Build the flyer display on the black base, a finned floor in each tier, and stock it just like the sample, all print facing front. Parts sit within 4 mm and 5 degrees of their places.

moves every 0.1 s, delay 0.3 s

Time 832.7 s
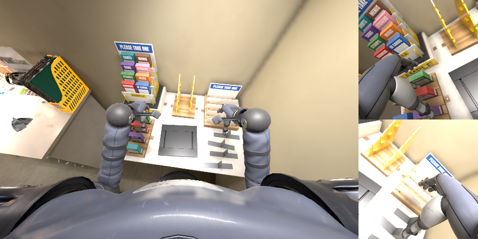C560 R550621316500600500498500600096t515488623i521606624m504606625r487607622l472604602e572626238 L458621320500600500502500400096t515512623i521394624m504394625r487393622l472396602e431626244

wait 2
Li501500500r500511501l500502501
Li502500500m501500500r500542494l502524507
Li502500500m502500500r502563467l506554496
Lm502500500r503549448l507560468
Lr502521458l505537455
Ll501510466
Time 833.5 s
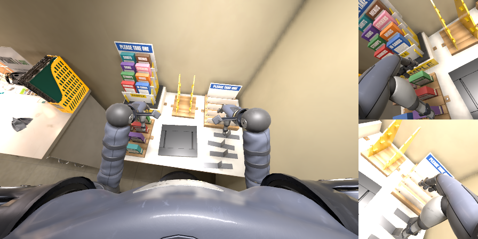C560 R550621316500600500498500600096t515488623i521606624m504606625r487607622l472604602e572626238 L458621320500600500502500400096t515512623i523395624m505394625r487425619l473413608e431626244

hold
Lr500500498l500498495
R500497500 L500497500r500500498l500499497
R500490500e500491501 L500490500r500500498l501500498e500491501
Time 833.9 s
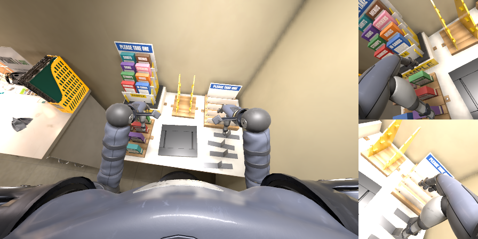C560 R550621316500600500498500600096t515488623i521606624m504606625r487607622l472604602e572626238 L458621320500600500502500400096t515512623i523394624m506394625r490460570l478462564e431626244

R500482500e500482500 L500482500r500500498l501500499e500482500
R500476500e500478502 L500476500e500478501
R500475499e500479504 L500475499e501479503
R500477500e500479502 L500478500r500499499e501479502
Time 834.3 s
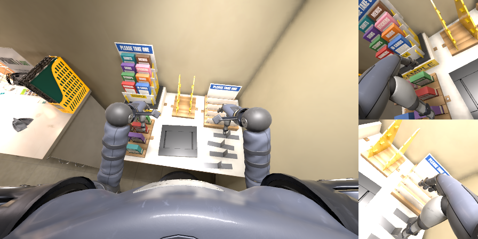C560 R550620316500600500498500600096t515488623i521606624m504606625r487607622l472604602e572627238 L458620320500600500502500400096t515512623i523394624m506394625r490461568l479461560e431627245

R500481500e500479499 L500481500e500479499
R500486500e500480493 L500486500e499480494
R500493500e500487494 L500493500e499488494
hold
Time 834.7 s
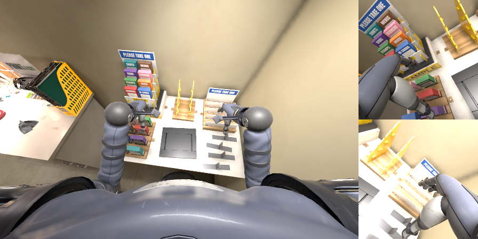C560 R550619316500600500498500600096t515488623i521606624m504606625r487607622l472604602e572627239 L458619321500600500502500400096t515512623i523394624m506394625r490460567l479461560e431627246

hold
hold
hold
hold
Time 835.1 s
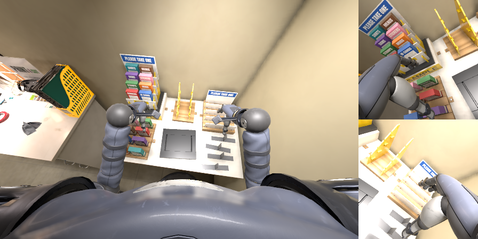C560 R550621316500600500499500600096t515488623i521606624m504606625r487607622l472604602e572626238 L458621321500600500502500400096t515512623i523394624m506394625r490460567l479461560e431626244

L500499499 B501500506
B503500517
B505500530
B508500542
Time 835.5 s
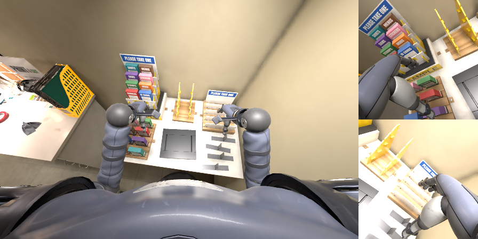C560 R550621316500600500498500600096t515488623i521606624m504606625r487607622l472604602e572626238 L458621321500600500502500400096t515512623i523394624m506394625r490460567l479461560e431626244

R498500501 L498501501 B510500552
R498500501 B511501561
B512501568
L499499499 B513501572
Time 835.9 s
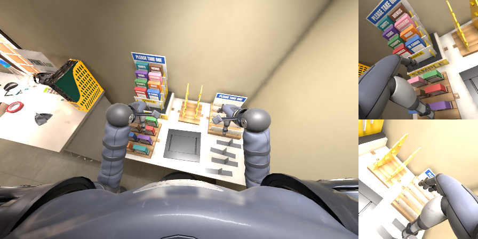C560 R550621316500600500498500600096t515488623i521606624m504606625r487607622l472604602e572626236 L458621321500600500502500400096t515512623i523394624m506394625r490460567l479461560e431626245

B513501575
B514501577
R499500500 B514501577
B513501574
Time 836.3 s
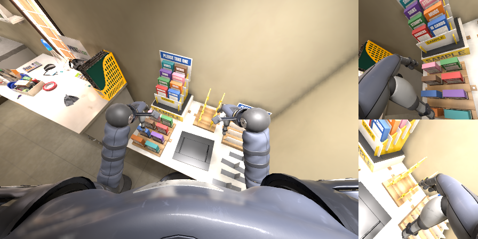C560 R550621316500600500498500600096t515488623i521606624m504606625r487607622l472604602e573626235 L458621320500600500502500400096t515512623i523394624m506394625r490460567l479461560e431626245

B512501570
B512501563
B510501554
B508501544
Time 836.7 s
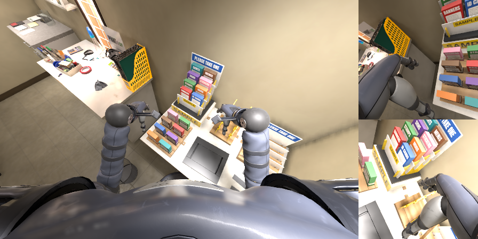C560 R549621316500600500498500600096t515488623i521606624m504606625r487607622l472604602e573626235 L458621320500600500502500400096t515512623i523394624m506394625r490460567l479461560e431626245

R502500499 B506501534
L501500499 B504500522
B502500510
L502500499 B500500498
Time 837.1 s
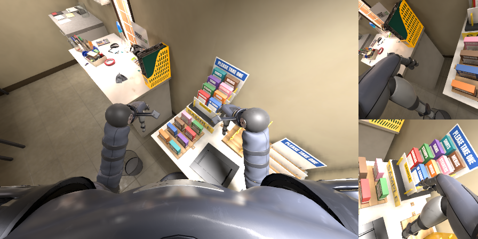C560 R549621316500600500498500600096t515488623i521606624m504606625r487607622l472604602e572626236 L458621320500600500502500400096t515512623i523394624m506394625r490460567l479461560e431626244

B500500488
B500500476
R501500500 L501499501 B500500466
R502500500 B500500456
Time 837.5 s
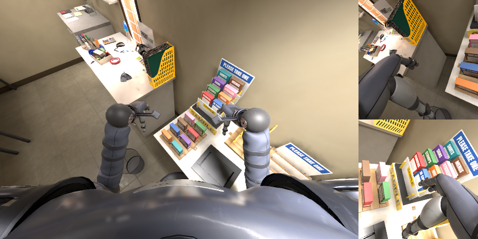C560 R550621316500600500498500600096t515488623i521606624m504606625r487607622l472604602e572626238 L458621320500600500502500400096t515512623i523394624m506394625r490460567l479461560e431626244

B500500448
B500500441
B500500435
B500500429
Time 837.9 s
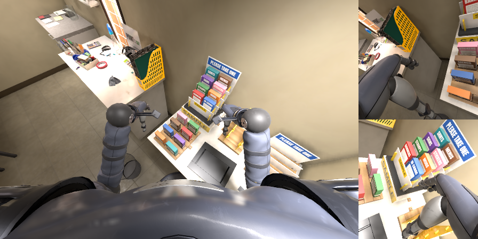C560 R550621316500600500498500600096t515488623i521606624m504606625r487607622l472604602e572626239 L459621321500600500502500400096t515512623i523394624m506394625r490460567l479461560e431626243

R500500499 L501500500 B500500424
B500500421
B500500420
B500500420
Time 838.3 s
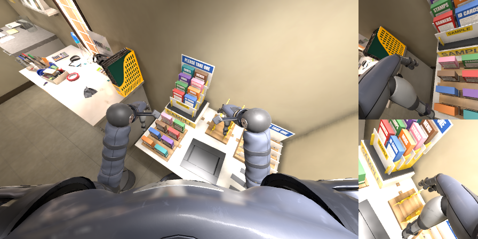C560 R550621316500600500498500600096t515488623i521606624m504606625r487607622l472604602e572626239 L459621321500600500502500400096t515512623i523394624m506394625r490460567l479461560e430626242

B500500421
B500500424
B500500428
B500500433
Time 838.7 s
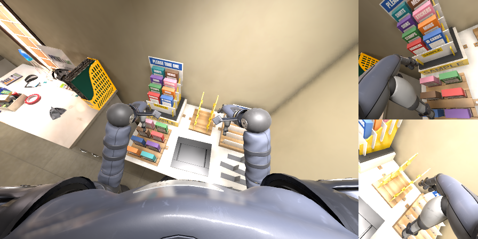C560 R550621316500600500498500600096t515488623i521606624m504606625r487607622l472604602e572626239 L459621321500600500502500400096t515512623i523394624m506394625r490460567l479461560e430626242

B500500439
L499500500 B500500447
B500500456
B500500465
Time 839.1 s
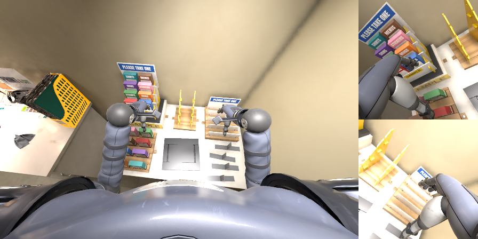C560 R550621316500600500498500600096t515488623i521606624m504606625r487607622l472604602e572626237 L459621321500600500502500400096t515512623i523394624m506394625r490460567l479461560e431626244

R499500501 L499500499 B500500475
B500500485
L498500500
R499499500
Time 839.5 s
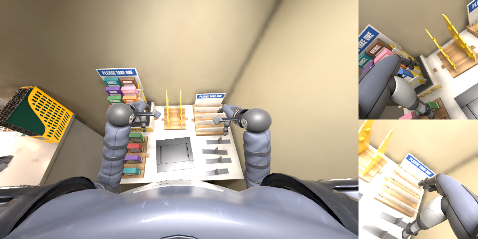C560 R550621316500600500498500600096t515488623i521606624m504606625r487607622l472604602e572626238 L459621321500600500502500400096t515512623i523394624m506394625r490460567l479461560e431626244

hold
R499500500
hold
hold
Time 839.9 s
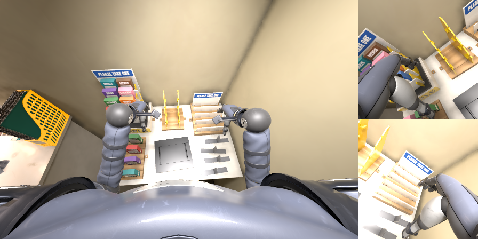C560 R550620316500600500498500600096t515488623i521606624m504606625r487607622l472604602e572626237 L458621321500600500502500400096t515512623i523394624m506394625r490460567l479461560e431626244

R498510496 L491499506500497499500t500498501i500502501m500502500e489498504
R495522491500499501500 L479498511501494498500t500496501i500505501r500500499e479495507
R491534487499499502500 L465496511501491496500t500485504i500510503m500508501r500500497l500500498e479496502
R490542484 L455495508502488495500t500495501i500505500m500505500r500500499l500500499e484497496
R489545479500499502500 L449495505502486494500t500498500i500502500m500504500r500500501l500500501e486498491
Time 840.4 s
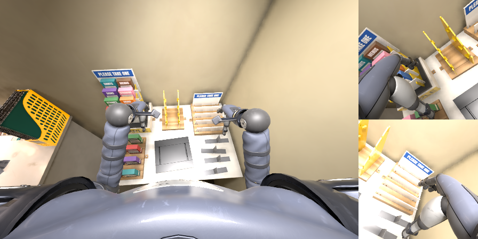C560 R549622316500600500499500600096t515488623i521606624m504606625r487607622l472604602e572626235 L457621321501600500503500400096t515512623i523395624m506394625r490460567l479461560e429626245

R489546475500498502500 L447495501502485494500t500499500i500499500r500500501l500500501e488498489
R489543471499498502500e508482455 L447495498502485495500t500485502i500502500m500506500r500499498l500500498e489497489
R489540467499499503500e508480458 L447495497501485495500t500500499i501498498m500504500r500499500l501500500
R489535462499499503500e503477456 L450495497501486495500i501502498m500505500r500500501l500500501
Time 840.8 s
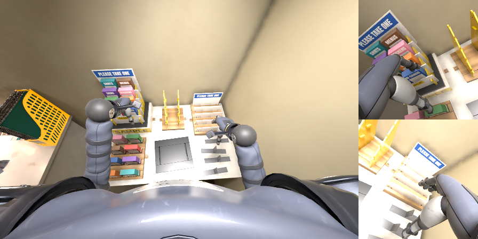C560 R546639309497600499497501600096t515488623i521606624m504606625r487607622l472604602e572624216 L439619325508600503520501402087t515504625i523405627m506401626r490460565l479461559e422624244

R489530457499499503500 L454496497502487496500t500504498m500505500
R490524454499498502500 L463497497501489497500i500501498
R491520452499498502500 L474497497501493498500t500496500i500505499m500505500
R492515452499499502500 L487498499501496499500t500496500i500503500m500504500
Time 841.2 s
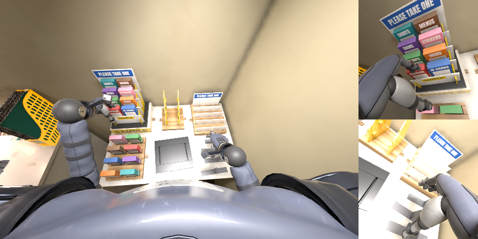C560 R541655297494600497495503600096t515488623i521606624m504606625r487607622l472604602e574615197 L419617325514599507539501408077t515498626i523408628m506405626r490459565l479461559e417623240

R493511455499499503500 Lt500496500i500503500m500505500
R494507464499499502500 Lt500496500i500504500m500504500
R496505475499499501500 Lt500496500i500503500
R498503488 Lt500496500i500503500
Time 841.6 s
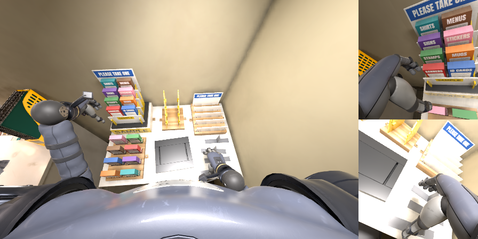C560 R536666274491599496492504600096t515488623i521606624m504606625r487607622l472604602e573602179 L405615324518598511551500414071t515498625i524412626m506412626r490460566l478461560e415623239

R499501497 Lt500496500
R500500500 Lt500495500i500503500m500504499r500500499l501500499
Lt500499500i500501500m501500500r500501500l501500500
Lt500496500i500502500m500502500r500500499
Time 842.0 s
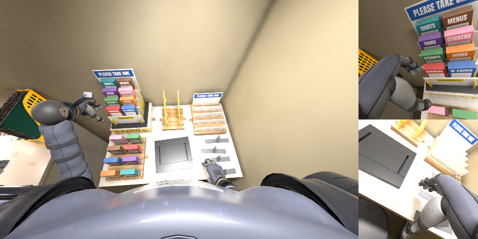C560 R534668262489599495491504599096t515488623i521606624m504606625r487607622l472604602e573593172 L405616324518598511552500414063t515493625i524415626m506416626r490460566l478461560e415623239

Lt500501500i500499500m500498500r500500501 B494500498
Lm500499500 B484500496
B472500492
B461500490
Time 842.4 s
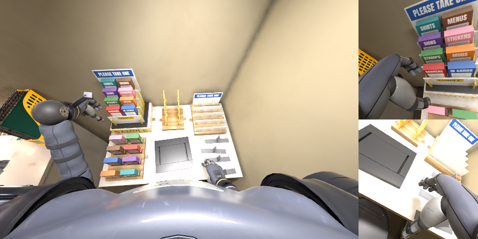C560 R534668262489599494491505599096t515488623i521606624m504606625r487607622l472604602e573593171 L405616324518598511552500414057t515489625i524417626m506417625r490460566l479461560e415623239

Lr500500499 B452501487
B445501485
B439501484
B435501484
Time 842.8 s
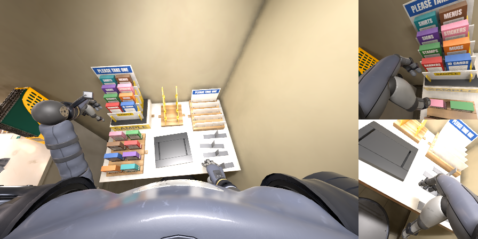C560 R534668262489599494491505599096t515488623i521606624m504606625r487607622l472604602e573593170 L405616324518598511552500414059t515490625i524416626m506416625r490460567l479461560e415623238

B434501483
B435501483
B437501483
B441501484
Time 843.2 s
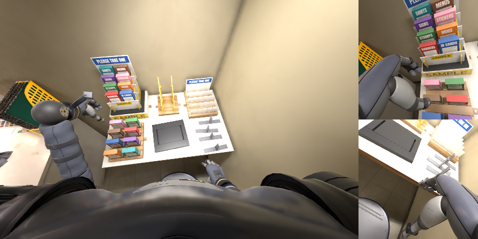C560 R534668262489599494491505599096t515488623i521606624m504606625r487607622l472604602e573593171 L405616324518598511552500414059t515490625i524416626m506416625r490460566l479461560e415623239

B448501487
B457500490
B467500492
B478500493
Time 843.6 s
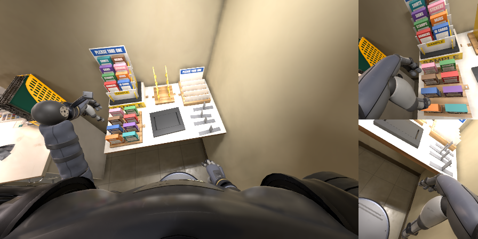C560 R534668262489599494491504599096t515488623i521606624m504606625r487607622l472604602e572593172 L405615324518598511552501414059t515490625i524416626m506416625r490460566l479461560e415623240

B489500496
B498500496
B503500489
B506500477
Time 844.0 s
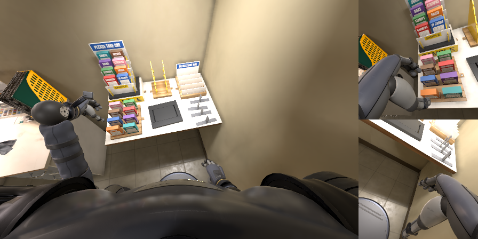C560 R534668263489599495491504599096t515488623i521606624m504606625r487607622l472604602e573593173 L405615324518598512552501414059t515490625i524416626m506416625r490460566l479461560e415623240

L501500501 B507500466
B509500457
R501500499 B511500449
R501500500 L501500501499501500500 B513499441
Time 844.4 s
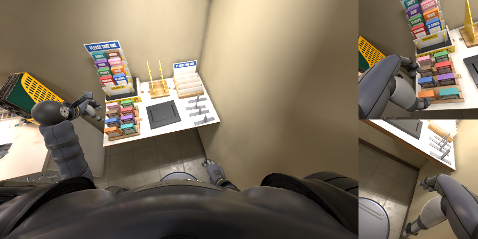C560 R534668262489599494491505599096t515488623i521606624m504606625r487607622l472604602e573593171 L405616324518598511552500414059t515490625i524416626m506416625r490460566l479461560e415623239

B514499434
L501500502500500500500 B515499429
B516499425
B517499421
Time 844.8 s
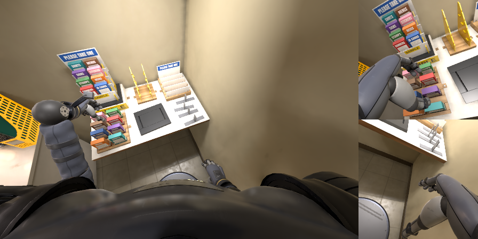C560 R534668262489599494491505599096t515488623i521606624m504606625r487607622l472604602e572593171 L405615324518598511552500414059t515490625i524416626m506416625r490460566l479461560e416623243

B517499419
B517499419
B517499420
B517499423
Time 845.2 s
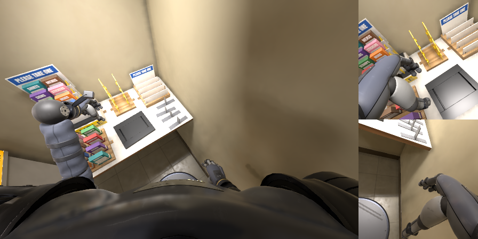C560 R534668262489599494491505599096t515488623i521606624m504606625r487607622l472604602e573593171 L406615324518598511551500414059t515490625i524416626m506416625r490460566l479461560e415623240

B516499427
B514499433
B513499440
B511499448
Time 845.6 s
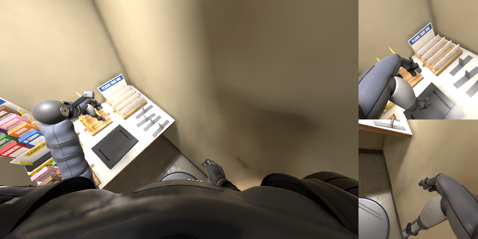C560 R534668262489599494491505599096t515488623i521606624m504606625r487607622l472604602e573593171 L406616324518598511551500414059t515490625i524416626m506416625r490460566l479461560e415623240

L499500499 B509499456
L499500499 B507499466
L499500498 B506500476
B503500487
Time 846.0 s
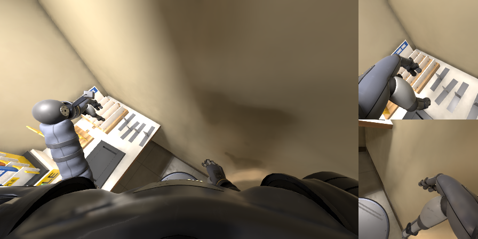C560 R534668262489599494491505599096t515488623i521606624m504606625r487607622l472604602e573593171 L405616324518598511551500414059t515490625i524416626m506416625r490460566l479461560e415623240

R499500500 L499499499
hold
hold
hold
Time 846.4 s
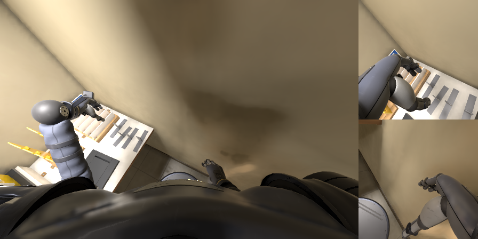C560 R534668262489599494491505599096t515488623i521606624m504606625r487607622l472604602e573593171 L405616324518598511551500414059t515490625i524416626m506416625r490460566l479461560e415623239

hold
L492503499500503503500t500498500i500501500m500502500
L482506496500506506500t500496500
L472509494500508510500t501485499i500507500m500508499r500500498l500500498
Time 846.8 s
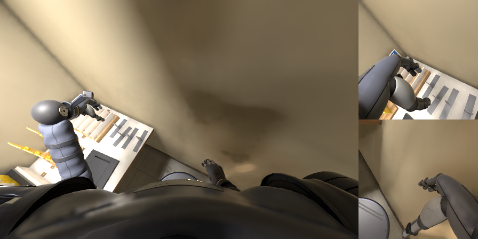C560 R534668262489599494491505599096t515488623i521606624m504606625r487607622l472604602e573593172 L405615324518598511551500414059t515490625i524416626m506416625r490460566l479461560e415623240

L465511493501510512500t500496500i500504500m500505500r499500500l499500500
L462513492501512513500t499498500i500505500m500504500r500500501l500500501
L462514492500513514500t500495499i500504499m500502500r500500501l500500501
L461514492500512515500t501483497i499509499m500507499r500499498l501500498
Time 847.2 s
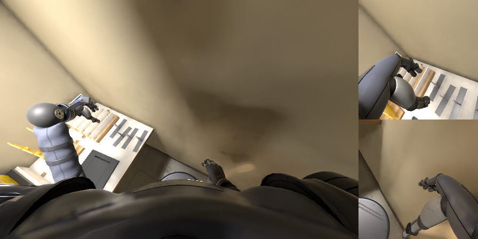C560 R534668262489599494491505599096t515488623i521606624m504606625r487607622l472604602e572593171 L398618323510599509544504410051t516485625i524418626m506420625r490460565l479461559e411621235

L461513491501512514500t500497500i500505500m500505500r500499500l501500500
L461514491501512514500t499502501i500504500m500504500r500500501
L461514491500512514500t499499500r500500501l500500501
L461514492500513514500t500499500i500503500m500502500
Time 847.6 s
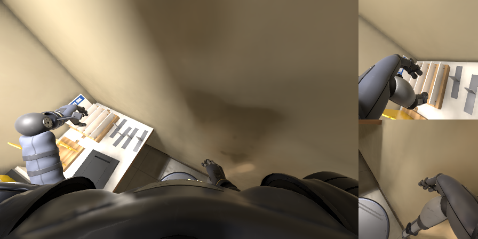C560 R534668262489599494491505599096t515488623i521606624m504606625r487607622l472604602e573593171 L380624319491599510525512404035t516475623i523426625m506426625r490460565l479461559e403617223

L460514492501513515500t500496500m500502500
L460515491501512515500t501486497i499508499m500507498r500500497l500500498
L461514491500512514500t500497500i500504500m500504500r500501500l501500500e488486487
L461514491500513514500t500500501i501504500m500503501r500500501l500500501e487485490
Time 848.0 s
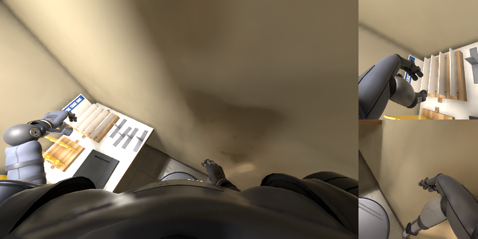C560 R534668262489599494491505599096t515488623i521606624m504606625r487607622l472604602e573593171 L363630316473595513504515401029t515473624i523430625m506430625r490460566l479461560e397611214

L460515491501513514500i501502501m500502502l500500501
L460515491501512514500t500501500i500501500m500501500
L461515491500512515500t501490497i499505498m500505498r500500498l500500498
L462514491500512514500t500497499i500502499m500502499r500500499l501500500
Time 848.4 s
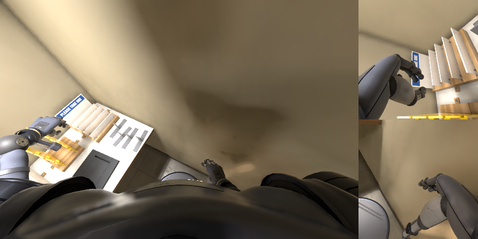C560 R534668262489599494491505599096t515488623i521606624m504606625r487607622l472604602e573593171 L345635312457588521482514403018t515468623i523436625m506435625r490460566l479461559e391604208

L465513492500511513500t500494498i500504499m500504499r500500498l500500498
L472510494500509511500t501492497i499505499m500505498r500500497l501500497
L481507496500507508500t501492498i499504499m500504499
L491503498t500496500r500500497l501499498
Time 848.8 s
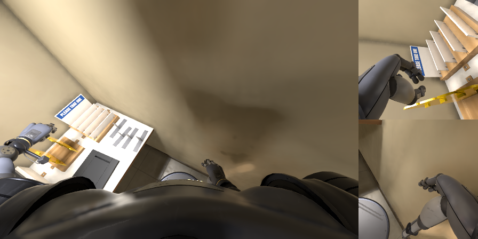C560 R534668262489599494491505599096t515488623i521606624m504606625r487607622l472604602e573593171 L329641309446579529465510407010t516464623i523440624m506438624r490460565l479461559e385597207

Lt499511504i501494502m500495503r500500502l500500503
Lr500499504
hold
L500501500r500500502
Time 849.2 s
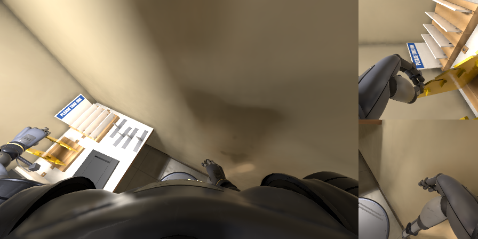C560 R534668262489599494491505599096t515488623i521606624m504606625r487607622l472604602e573593171 L318645307439571536453504412000t516457621i523444623m506443623r490460562l479460556e384597210

L497508502
L494515503
L494517504
L495515504
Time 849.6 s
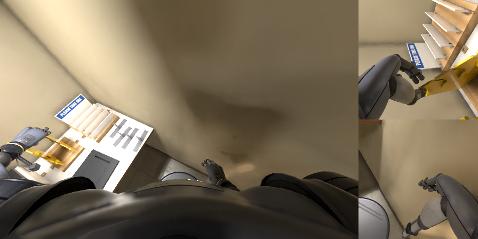C560 R534668262489599494491505599096t515488623i521606624m504606625r487607622l472604602e573593171 L318645307439571536453504412015t515468624i524438625m506438626r490459566l479461559e384597210

L497509502
L499503501
hold
hold
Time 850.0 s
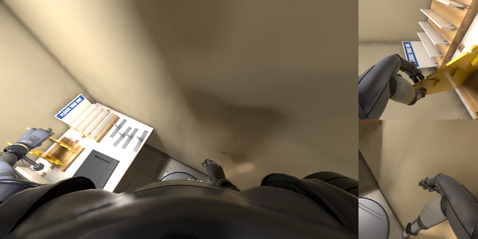C560 R534668262489599494491505599096t515488623i521606624m504606625r487607622l472604602e573593171 L315651308439571536453504412015t515468624i524438625m506438626r490460566l479461559e385600215

L500500499t500496500i500504500m500505500
Lt500495500m500506500
Lt499495500i500505500m500506499
Lt499495500i500505500m500506499
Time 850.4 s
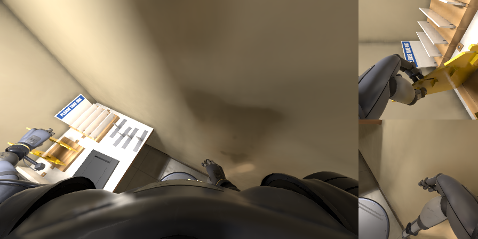C560 R534668262489599494491505599096t515488623i521606624m504606625r487607622l472604602e573593171 L315652309439571536453504412015t515468624i524438625m506438626r490460566l479461559e385601216

Lt500496500i500505500m500505500
Lt500501500i500505500m500499500
Lt500495498i500502499m500502498
L500498500t501487496i499504498m499505497r500500498l500500499
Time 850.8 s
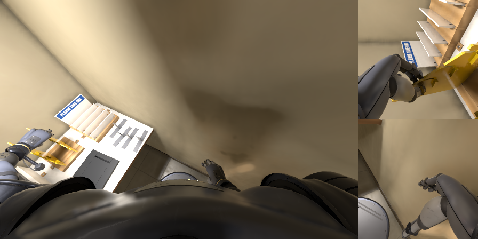C560 R534668262489599494491505599096t515488623i521606624m504606625r487607622l472604602e573593171 L315652308439571536453504412004t515463625i524444625m506445625r490460566l479461559e385601216

L502490500t502480492i498507496m499509496r500500497l500500497
L507481498t502479492i498509496m499509496
L523481492500499500500r500500497l501499497
L540486486500498500500t502481492m500510495r500500497
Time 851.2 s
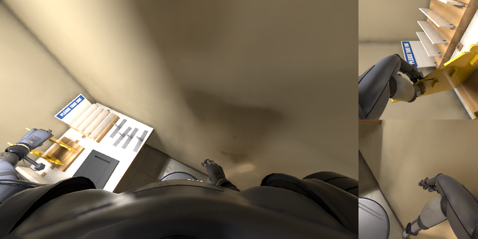C560 R534668262489599494491505599096t515488623i521606624m504606625r487607622l472604602e573593171 L315652308439571536453504412002t515462624i524446625m506446625r490460566l479461559e385601216

L550492483500498500500l501499498
L552496483500498500500r500500497l500500498
L552499483500498500500
L552499483501498500500r499499497l500500498e541515473
